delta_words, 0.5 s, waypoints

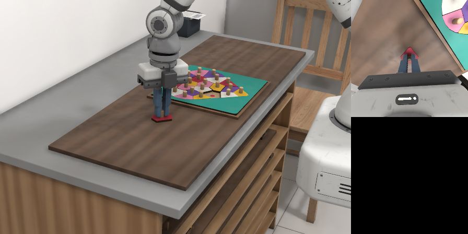R -8 586 1245, 0 100 0, 91 0 42, 9. Camera 617, 2 44 90, 100 -4 0

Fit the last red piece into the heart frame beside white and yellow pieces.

R right 14 up 36 away 15 ccw 7 close 2
